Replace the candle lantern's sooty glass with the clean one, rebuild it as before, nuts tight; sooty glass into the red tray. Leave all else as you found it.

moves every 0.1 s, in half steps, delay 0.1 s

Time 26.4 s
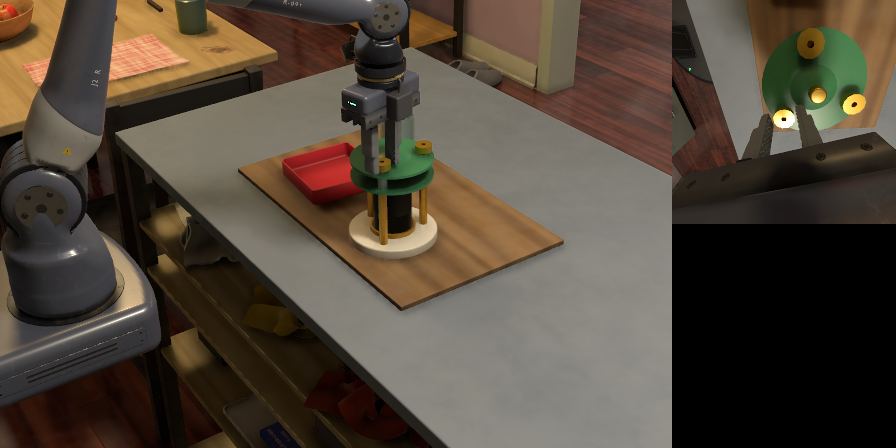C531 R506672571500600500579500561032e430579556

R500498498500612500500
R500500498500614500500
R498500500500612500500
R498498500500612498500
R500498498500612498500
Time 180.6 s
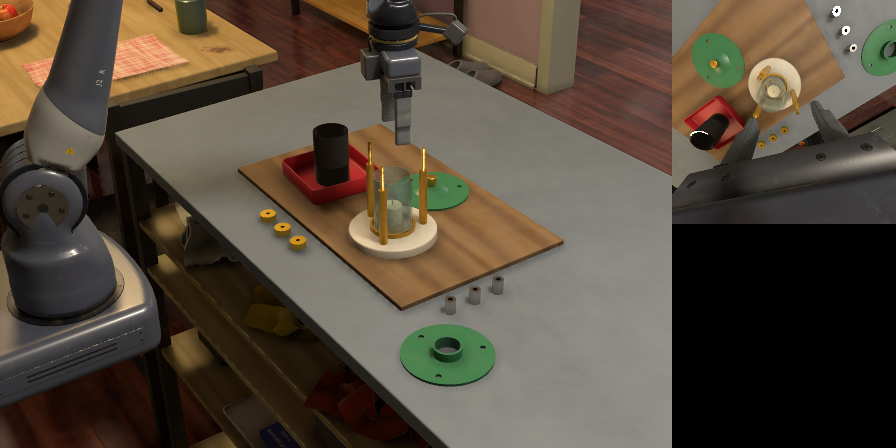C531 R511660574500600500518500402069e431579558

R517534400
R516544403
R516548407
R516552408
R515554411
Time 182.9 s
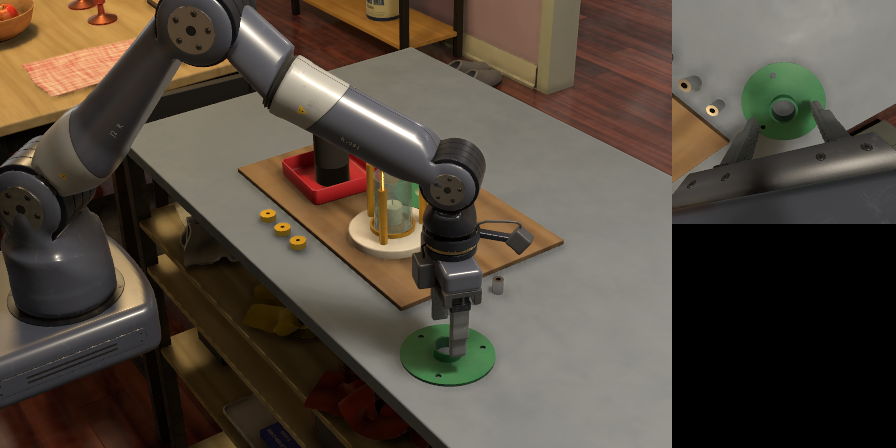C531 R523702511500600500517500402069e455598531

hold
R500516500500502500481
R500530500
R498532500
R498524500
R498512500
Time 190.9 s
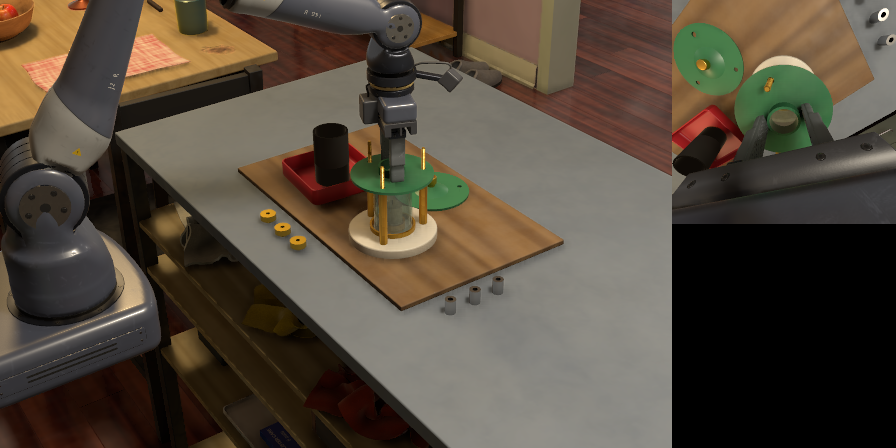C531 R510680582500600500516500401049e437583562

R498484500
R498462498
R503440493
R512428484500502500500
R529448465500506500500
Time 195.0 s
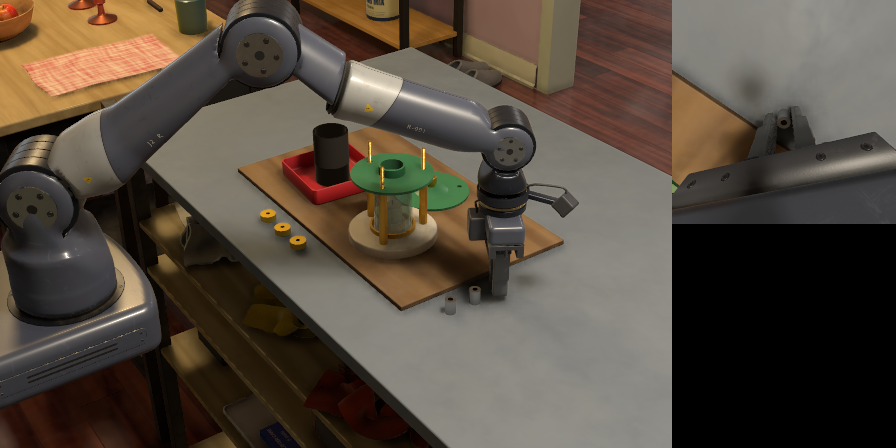C531 R545708545500600500497500400017e468612547

hold
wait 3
R496472503500498500500
R493442507500496500500
R484420525500492500500
R470414545500488500500
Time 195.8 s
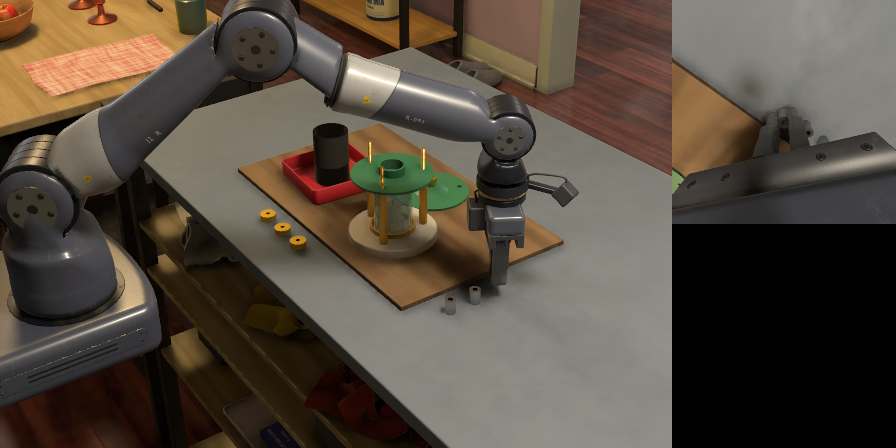C531 R544702546500600500499500400014e467609548

R463414560500486500500
R458418569500484500500
R455424574500484500500
R453428574500484502500
R453430576500484502500
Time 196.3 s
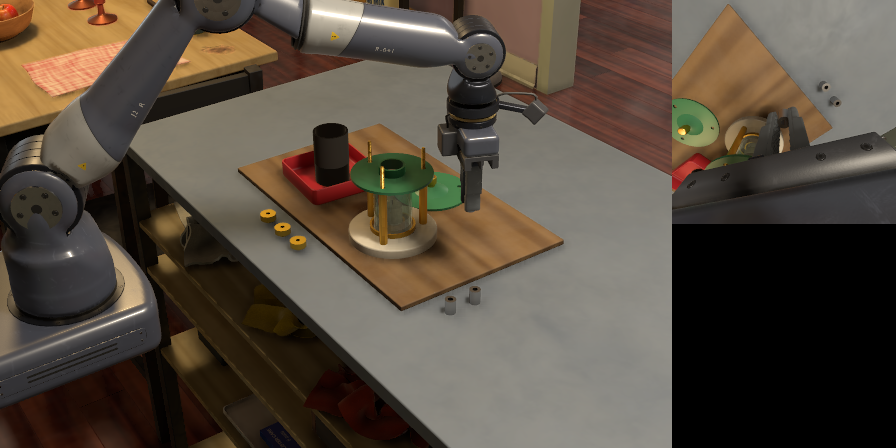C531 R535681562500600500512500401014e454595555

R453436578500486500500
R455448574502488500500
R459464563502488502500
R476490540
R490512516500496500500
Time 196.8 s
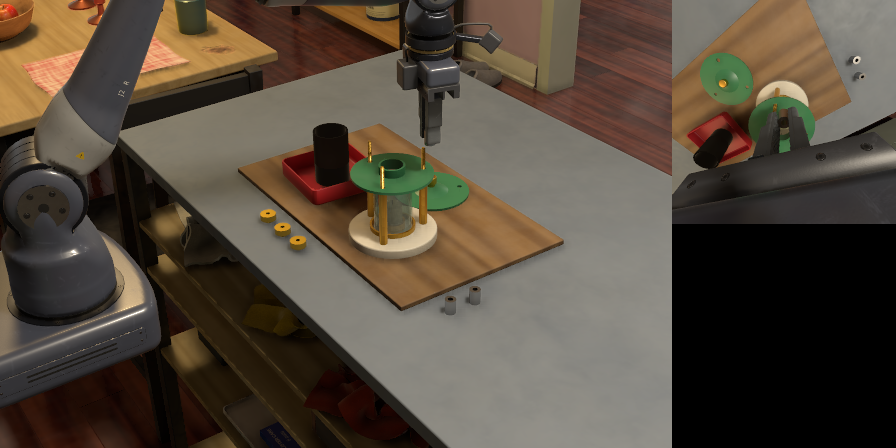C531 R523666582500600500525500403014e443587562

R496514503
hold
hold
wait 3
R500500498
hold
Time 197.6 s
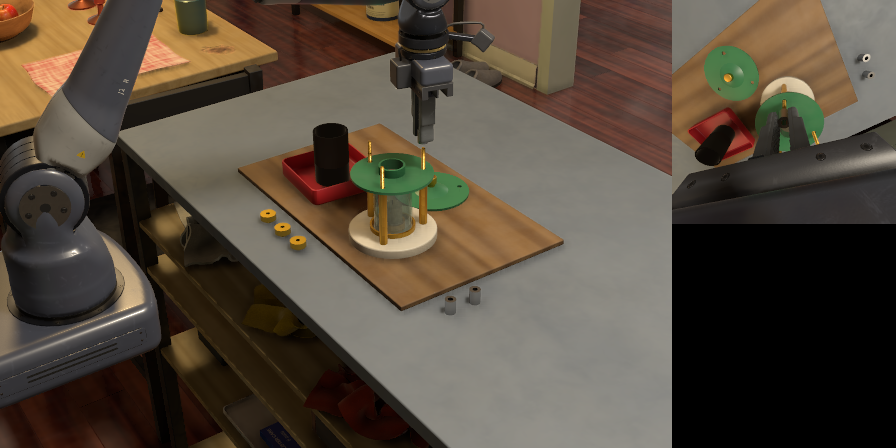C531 R521667585500600500527500404014e443587563

hold
R500498498
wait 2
R498502498
R498508498500502500500
R498510498
R498510498
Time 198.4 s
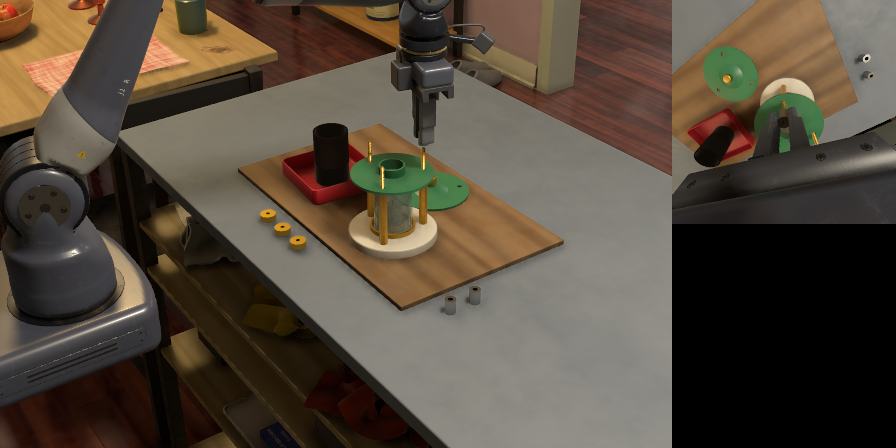C531 R522668584500600500526500403014e443587563

R498510498
R498510500
R498510500
R498510498
R500508498
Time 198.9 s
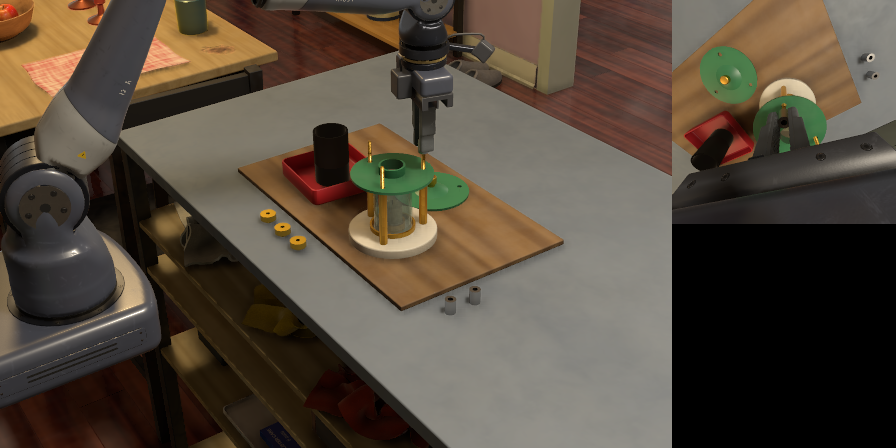C531 R522672584500600500526500403014e444588563

R500508498
R498508500
R498510498
R498510498
R500510498
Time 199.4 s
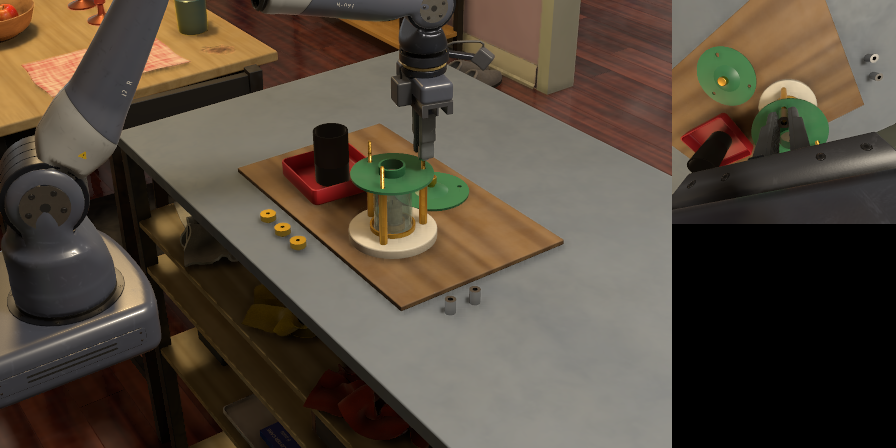C531 R522674584500600500526500403014e444588564

R500510500
R498510500
R498510498
R498508498
hold
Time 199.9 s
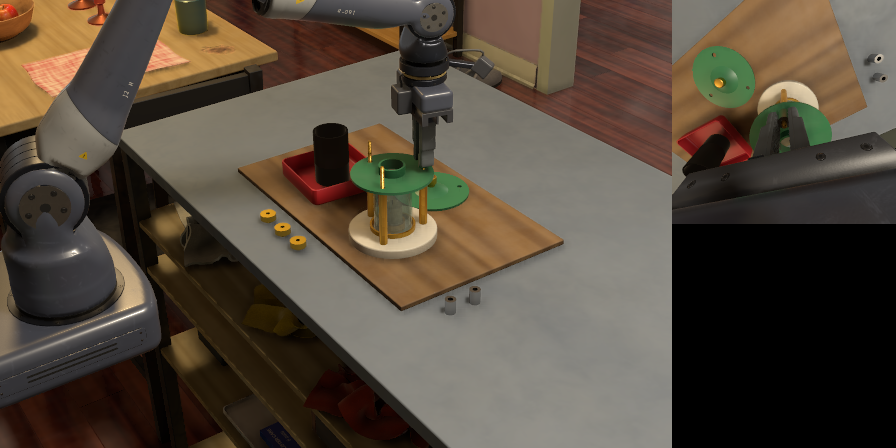C531 R522678584500600500526500403014e445589564

hold
R498500500500500500514
hold
hold
R500498498
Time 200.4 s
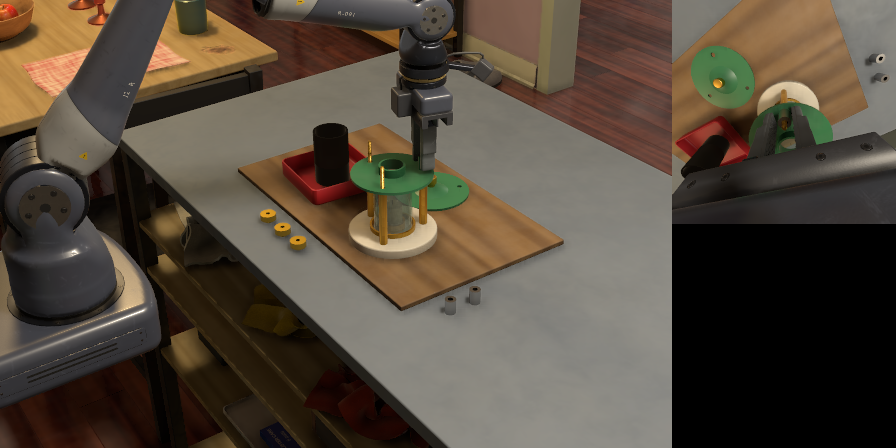C531 R522678584500600500526500403027e445589564

R500494498
R498476498
R498452498
R499434494
R502434486500504500500
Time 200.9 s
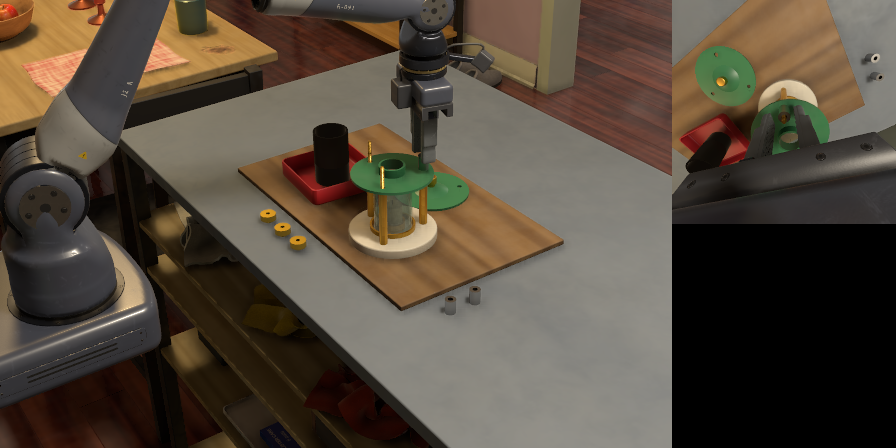C531 R522673584500600500526500403028e444588563

R511472454500510500500
R523518422500514500500
R527548409500516500500
R525560413500516500500
R526564417500516500500
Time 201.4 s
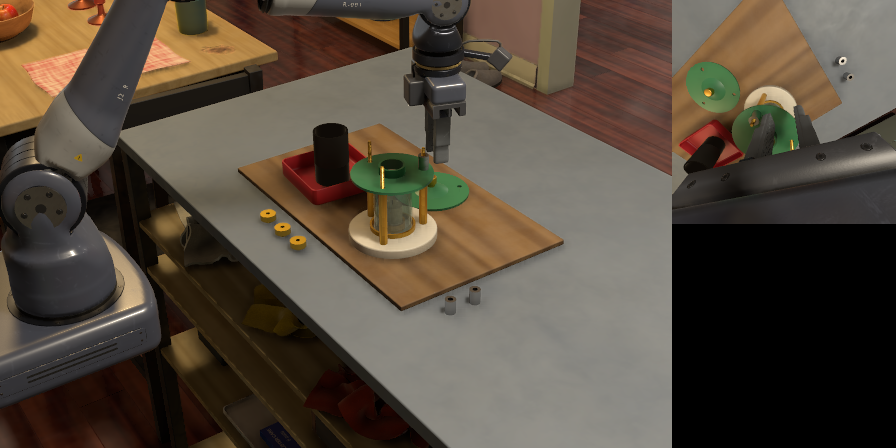C531 R525669573500600500518500402028e446588558

R524568417500518500500
R523568422500518498500
R523568424500516498500
R520566430500514500500
R515560441500514500500
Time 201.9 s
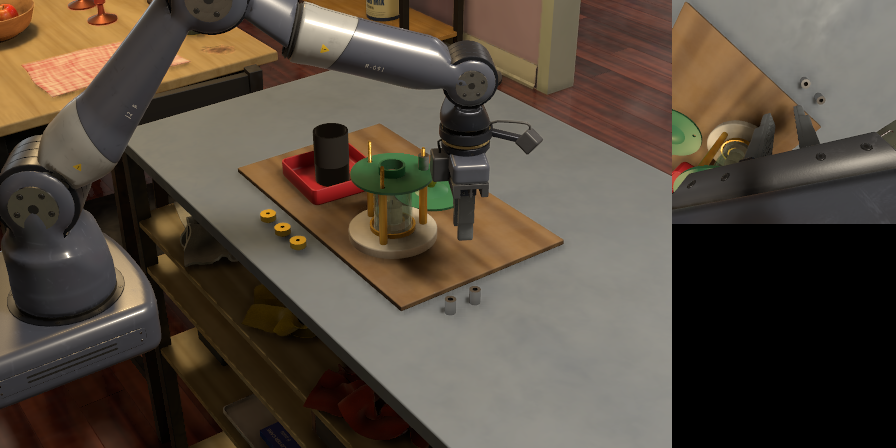C531 R532687551500600500502500400028e456596549

R509546464
R504530485498504498500
R499516496
hold
R498498500
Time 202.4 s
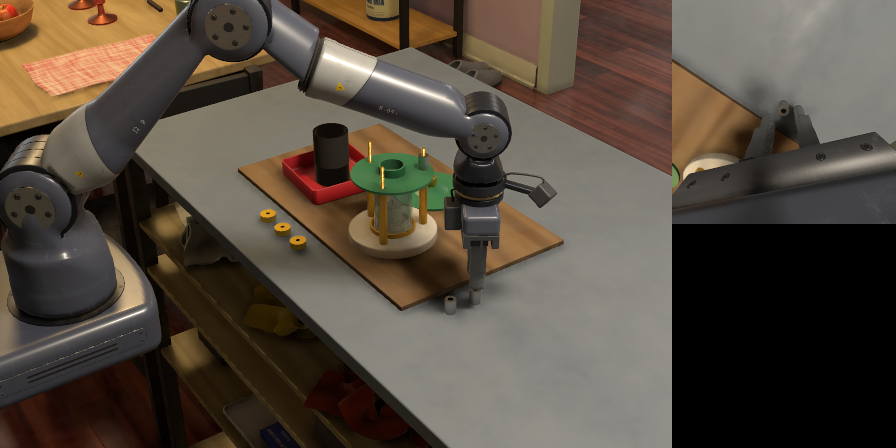C531 R536700540500600500494500400028e461602545

hold
hold
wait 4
R498516500
R498534502
R498536500
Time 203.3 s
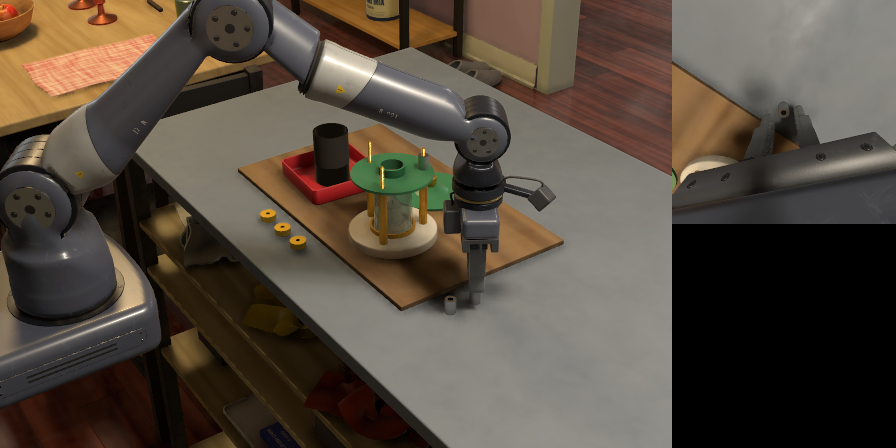C531 R536702540500600500494500400028e461603545

R498526500
R498514500
R498504500
hold
hold
R498498500502500500472
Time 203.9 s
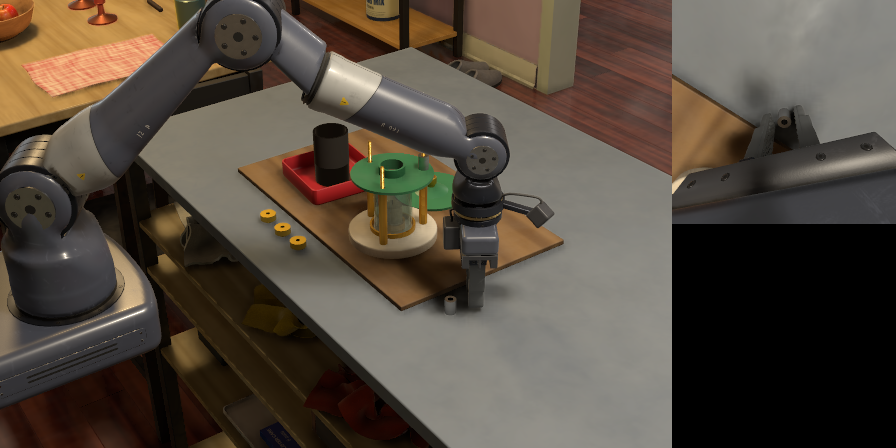C531 R536708540500600500494500400028e463605545

hold
R498498498500500500500
hold
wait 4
R498476500
R496448503500498500500
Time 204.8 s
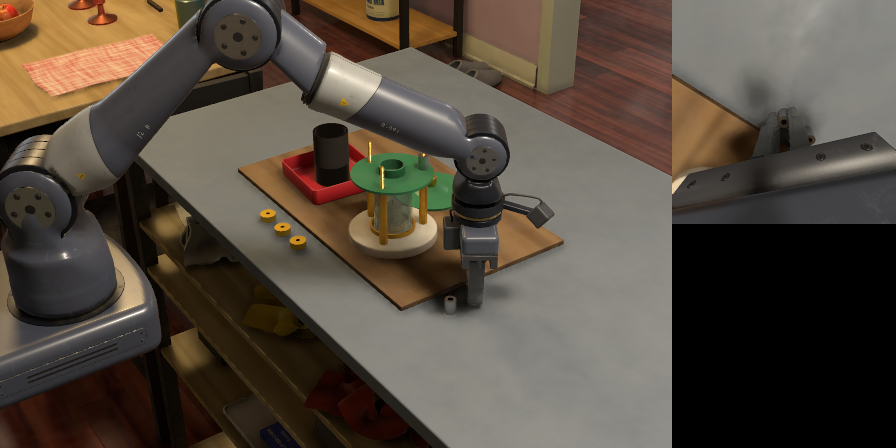C531 R535708540500600500494500400014e463605545

R490426514500492500500
R480416529500486500500
R468416545500484500500
R460422557500484500500
R453434566500484502500
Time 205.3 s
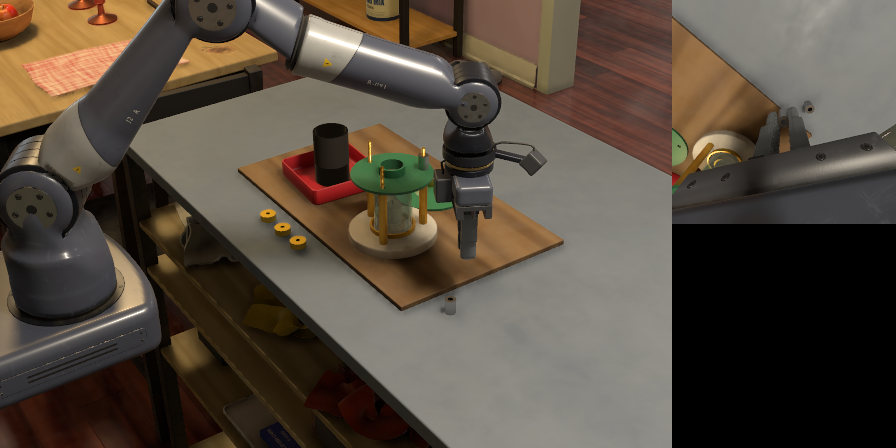C531 R532690546500600500502500400014e455595548

R450442572500482502500
R451448574500482500500
R449452575500484500500
R447458577500484500500
R445462579502484502500
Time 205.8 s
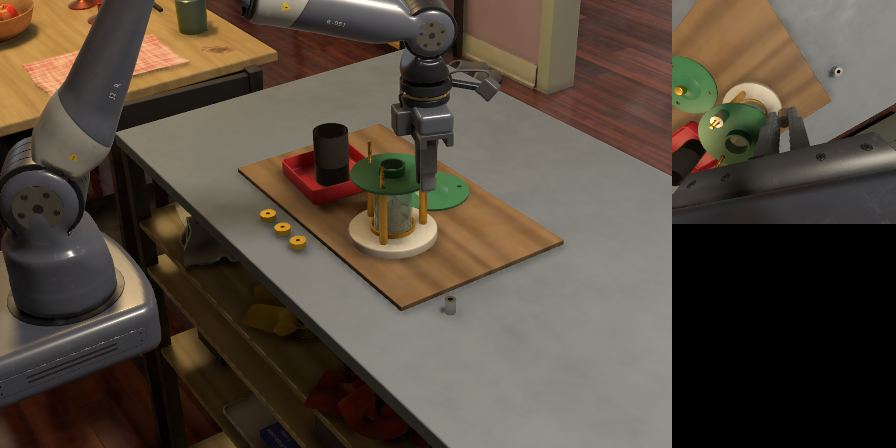C531 R519674565500600500518500402014e441585556

R446466581502484502500
R447470579500484500500
R452478572500486500500
R460486559500488500500
R475502536
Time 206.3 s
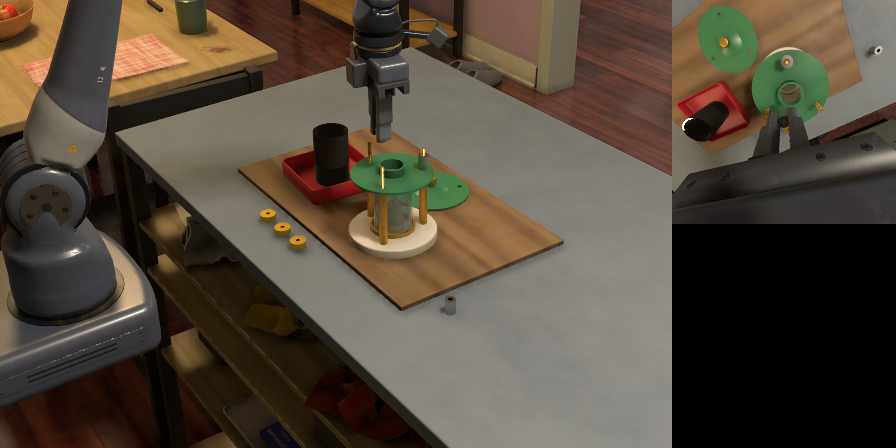C531 R505666587500600500533500405014e429579562

R490512514502498502500
R498512500
hold
hold
hold
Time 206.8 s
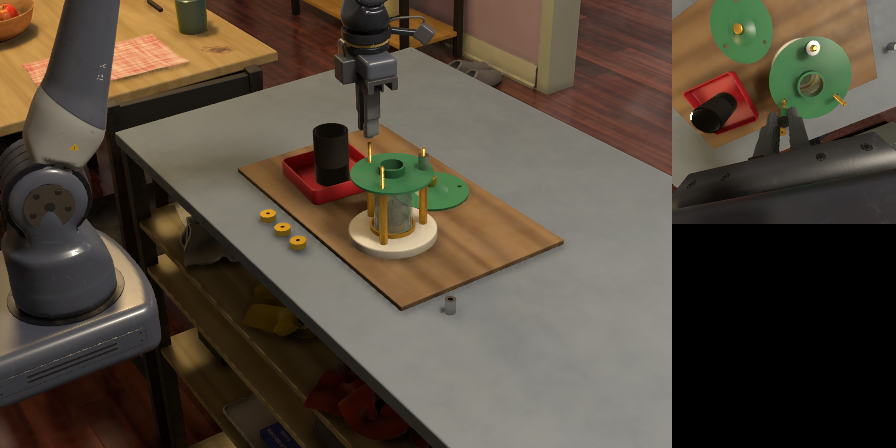C531 R502667591499600500536501407014e428579563

R500500500
R500506500
R498510498
R498510498
R500510498
R500510498
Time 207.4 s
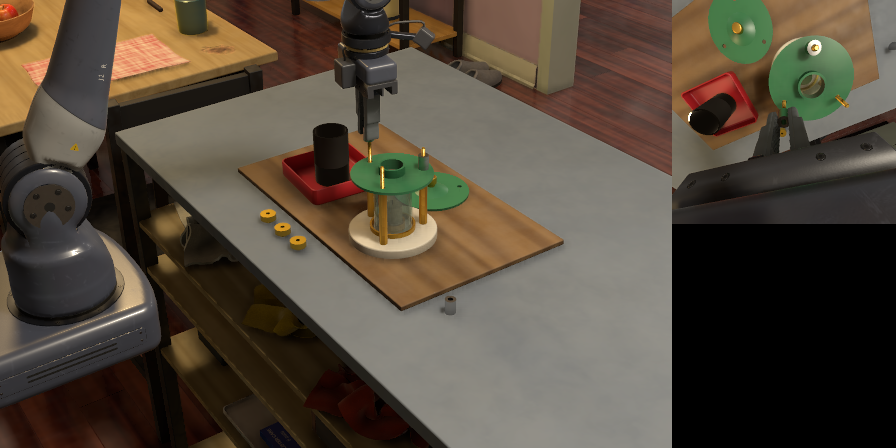C531 R502669592499600500536501407014e429579563

R498510498
R498510498
R500510500500500498500
R500510500
R498510498
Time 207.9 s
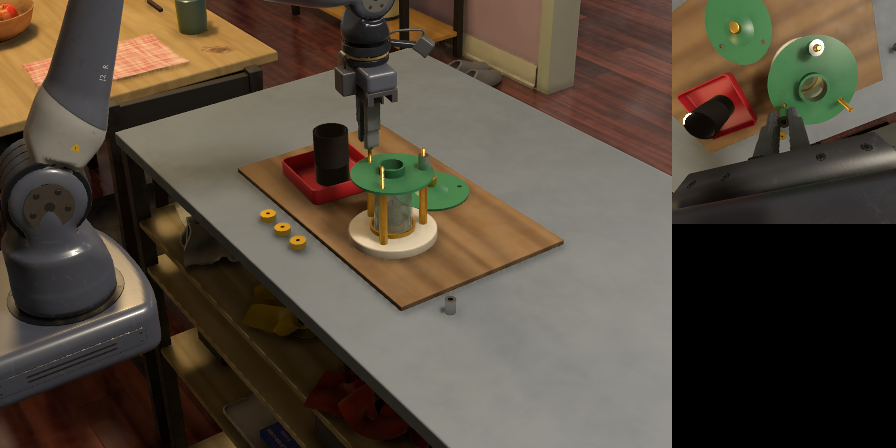C531 R502672592500600500535500406014e429579564

R498510498
R500510498
R500510498
R500508498
R498508498
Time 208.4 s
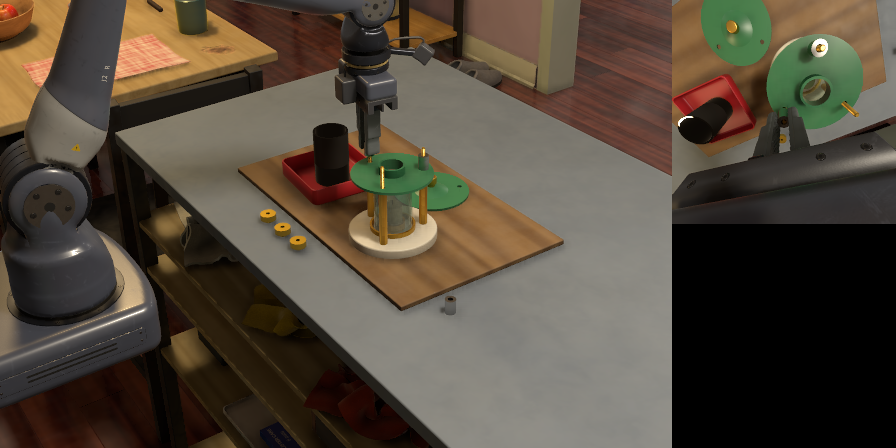C531 R502675591500600500535500406014e430580564

R498510500
R500510500
R500508498
hold
hold
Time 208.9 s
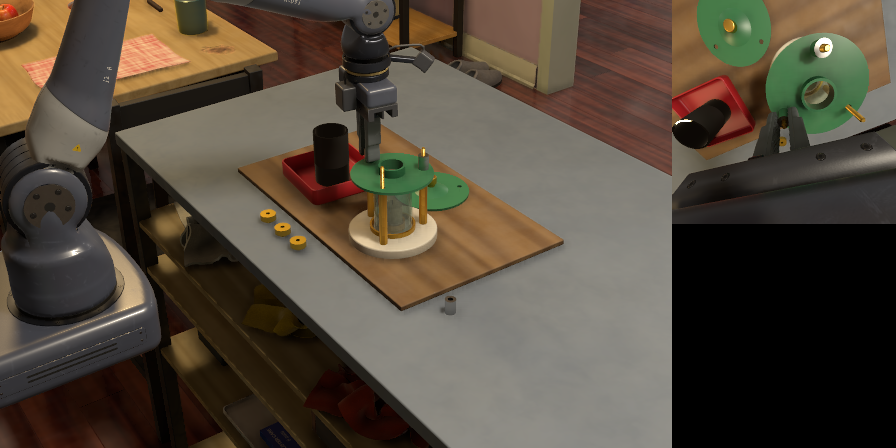C531 R502678592500600500535500406014e431580565

hold
hold
R498500500500500500514
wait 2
R500498498
R500486498
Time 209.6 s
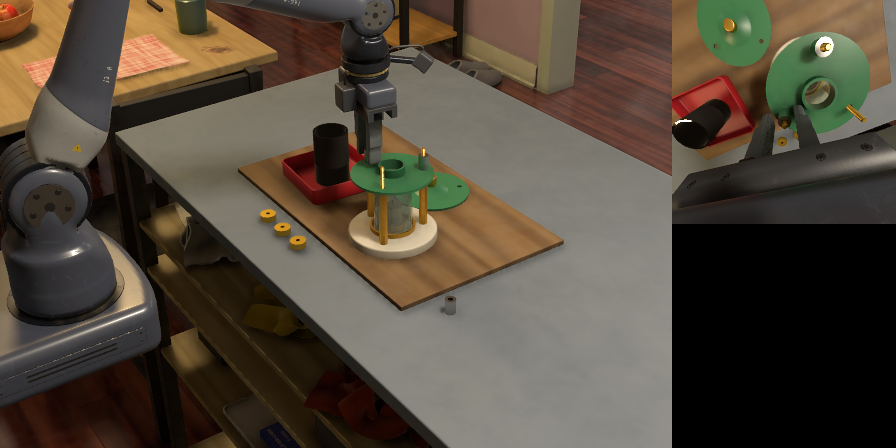C531 R502678592500600500535500406028e431580565

R500466498
R500446498
R499434496500502500500
R507438479500508500500
R520450448500514500500
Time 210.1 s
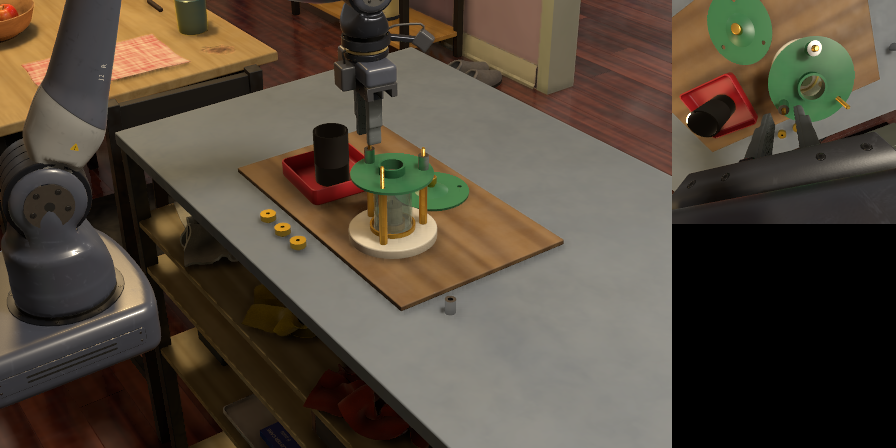C531 R502668591500600500535500406028e428579563

R531478424500516500500
R535510414500516500500
R535534414498518500500
R535546414498518500500
R534552418500518500500
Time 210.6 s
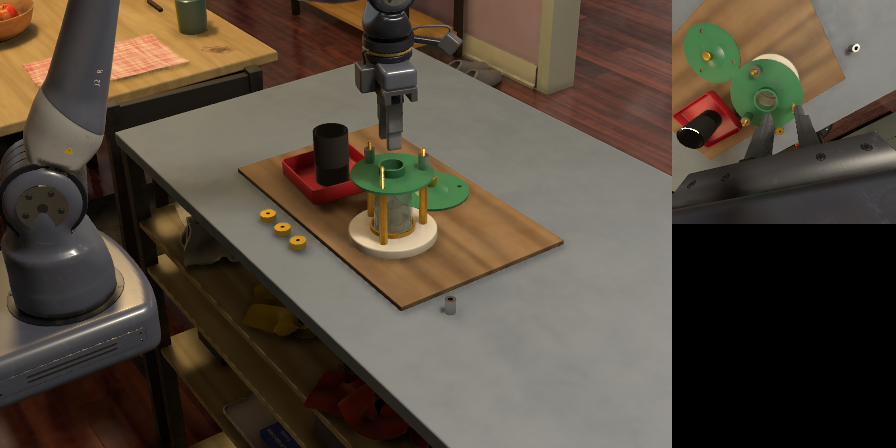C531 R510665573500600500521500402028e431579557

R532554420500516500500
R533558422500516500500
R531560424500518498500
R531562426500518498500
R530564429498518500500
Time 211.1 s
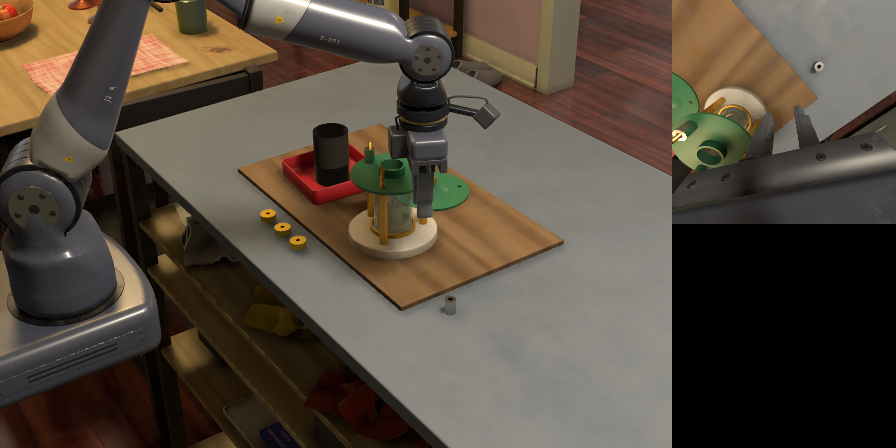C531 R519681551500600500505500400028e443586550

R527564435498516500500
R522560444500514498500
R514550461500510498500
R507538481500506500500
R501522496
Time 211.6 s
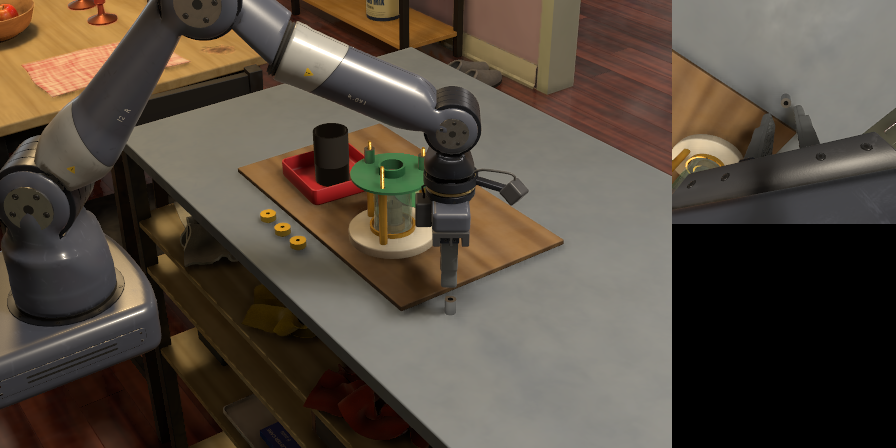C531 R526697535500600500491500400028e454595543

hold
hold
hold
hold
R498518500
R498534500
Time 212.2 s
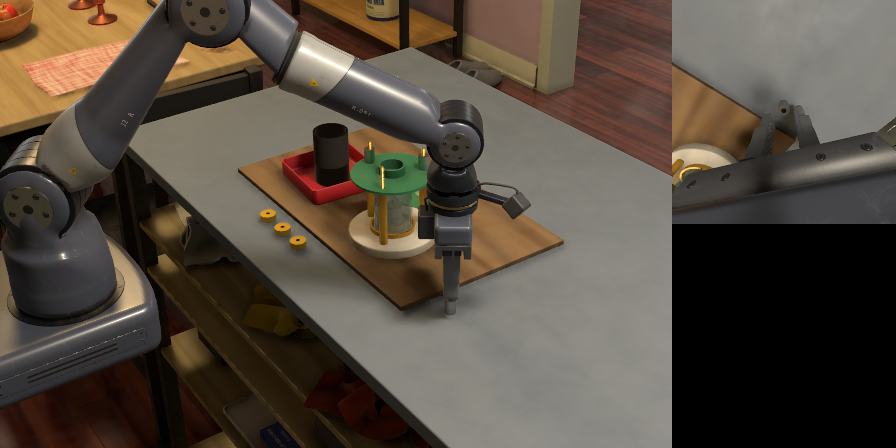C531 R526700535500600500490500401028e455596542

R498536500
R500526500500500498500
R498516498
hold
R498498500
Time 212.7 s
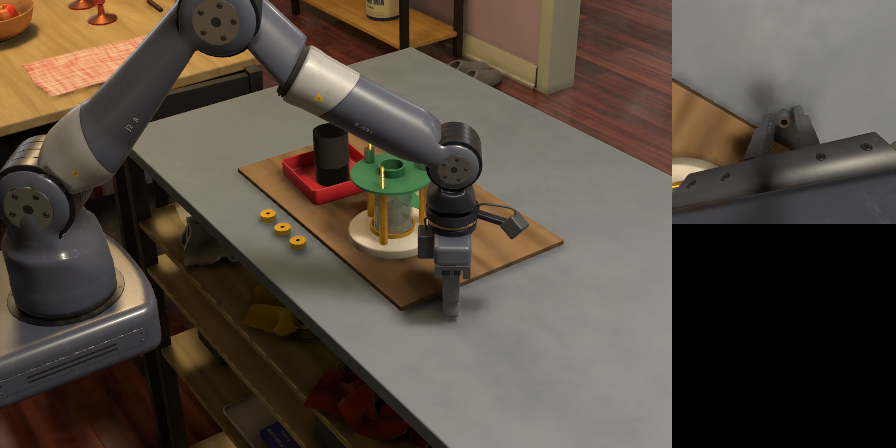C531 R526708535500600500490500401028e458599542

hold
hold
hold
R498498498500500500472
hold
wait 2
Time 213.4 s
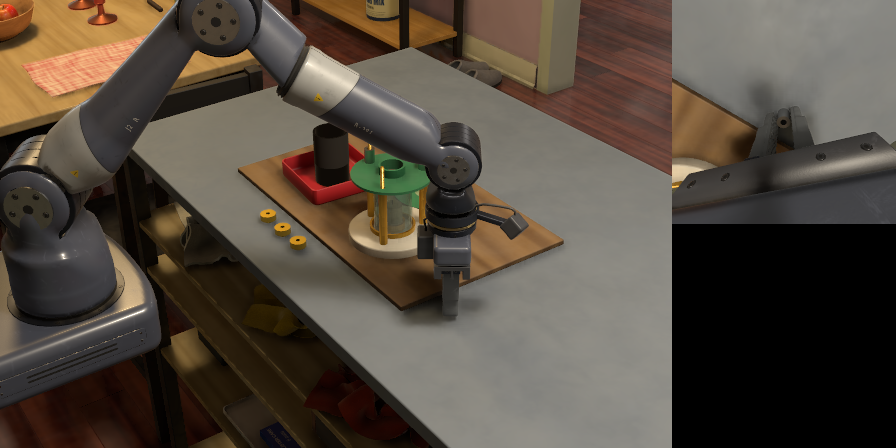C531 R526708535500600500490500401016e458599542

hold
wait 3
R498474502
R495446507500498500500
R485424522500492500500
R474416542500488500500
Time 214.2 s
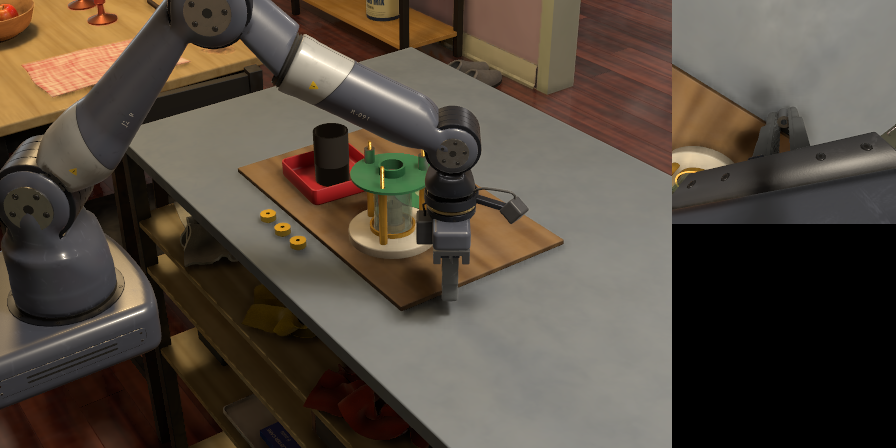C531 R526703535500600500490500400014e456597543

R466414558500484500500
R461418563500484500500
R460422567500484502500
R458426571500484502500
R457432573500484500500
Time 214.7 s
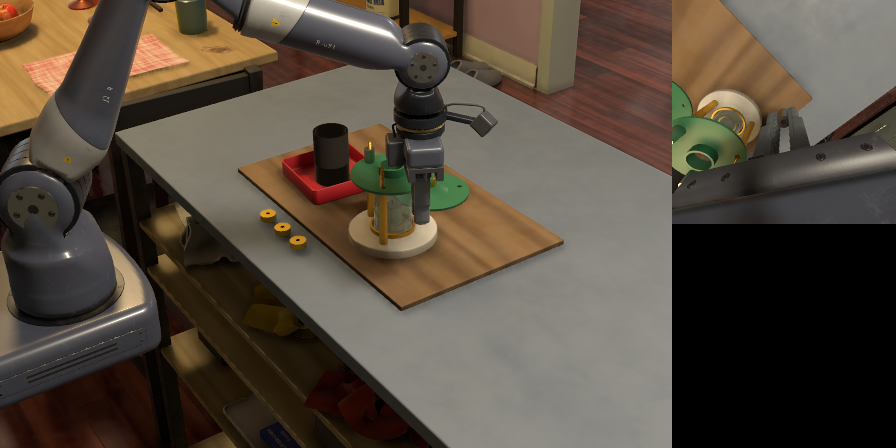C531 R517679552500600500506500400014e441585550

R457436573500486500500
R458448569500488502500
R465464560502488502500
R477490536502492500500
R490512514
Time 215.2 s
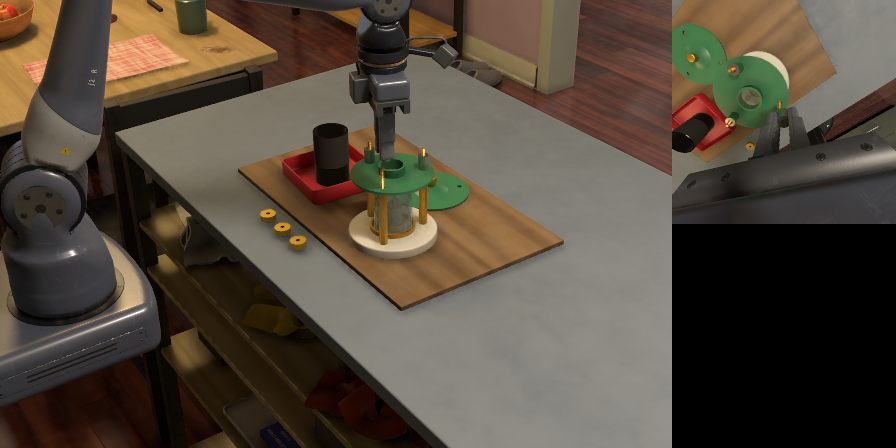C531 R506665570500600500518500402014e428578556

R498514502
R500504500
hold
hold
R500502498
R500506500
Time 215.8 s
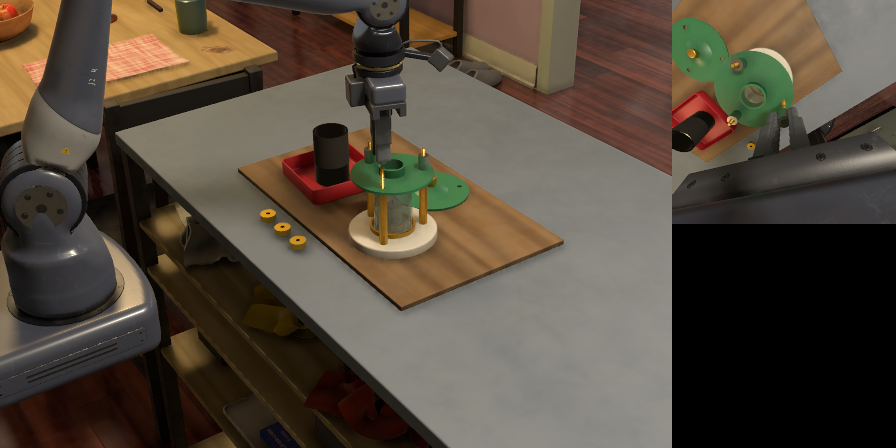C531 R505667571500600500518500402014e428578556

R498510500
R498510498500498500500
R498510498
R500510498
R500512500
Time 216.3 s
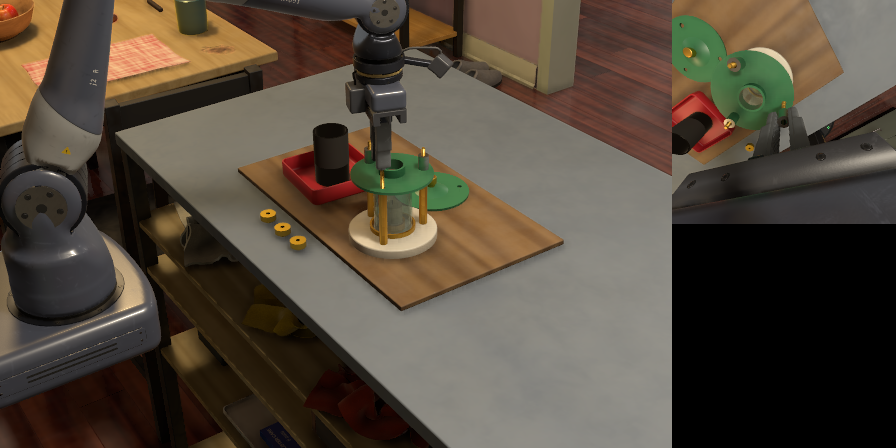C531 R505670571500600500519500402014e429578556

R500512500
R498510500
R498508498
R500510498
R500510498
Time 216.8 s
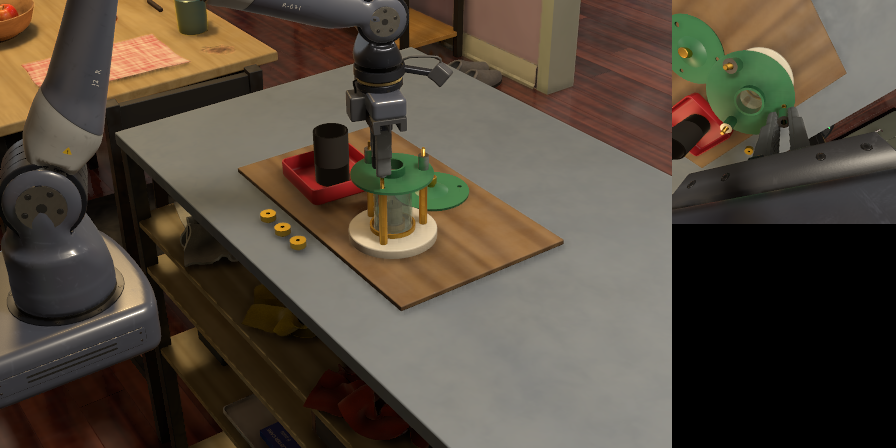C531 R505673571500600500519500402014e430579557

R498510500
R498510500
R500510500
R500510498
R498510498
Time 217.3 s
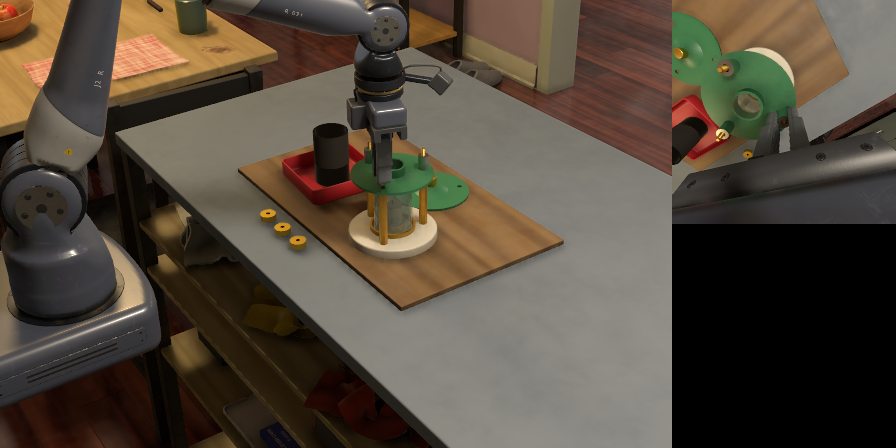C531 R506676571500600500519500402014e431579557

R498510498
R500508500
hold
hold
R500500500
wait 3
R498500498500500500518
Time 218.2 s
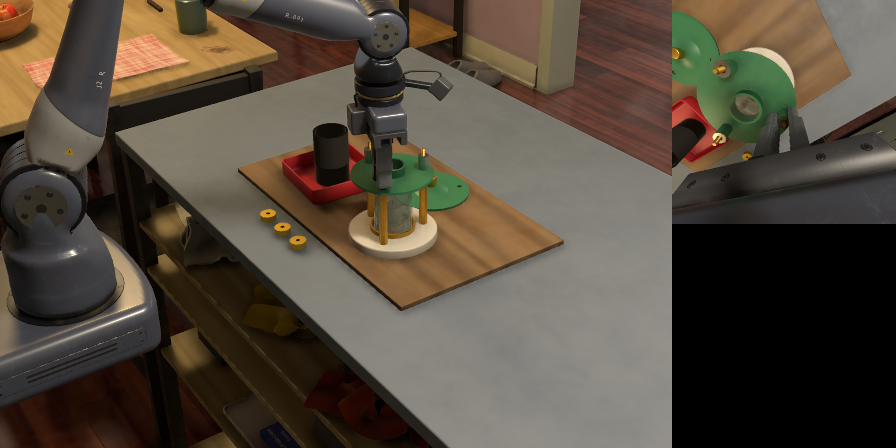C531 R505678571500600500519500402014e432580557

hold
hold
R500498500
R500496500
R500482500
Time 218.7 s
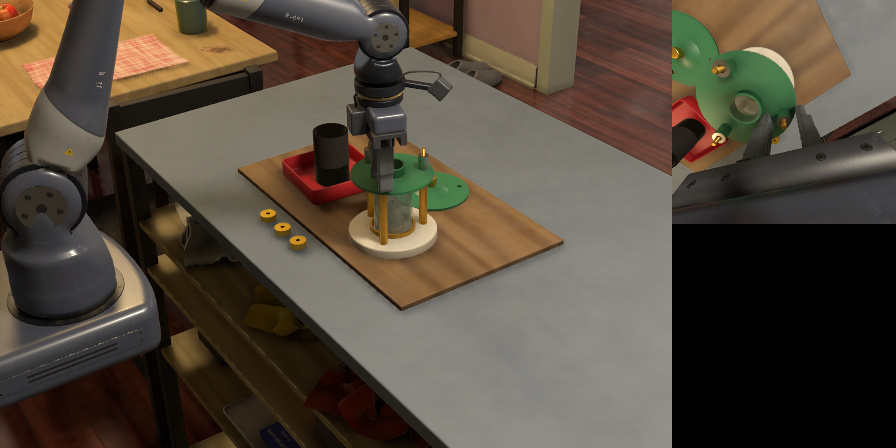C531 R505678571500600500519500402032e432580557

R498462498
R498446500
R501438504
R517450532
R535474568500498500500
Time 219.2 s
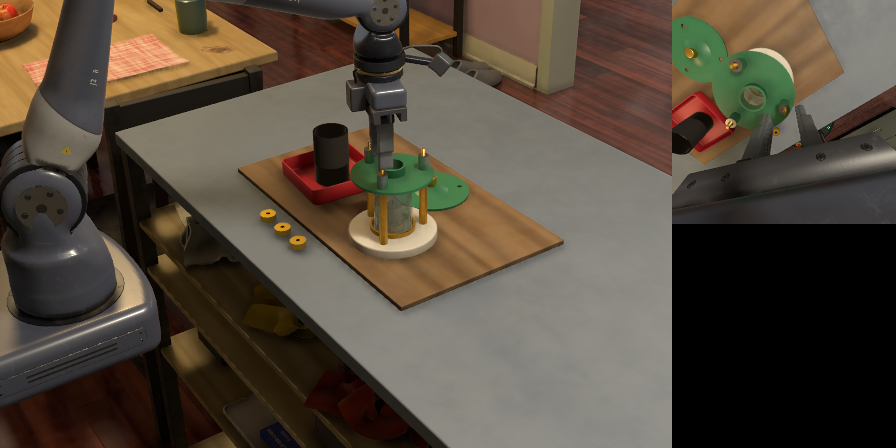C531 R506668572500600500519500402032e428578556

R544496588500496500500
R544508590500494500500
R543518586
R543528586500496500500
R541540581500496500500
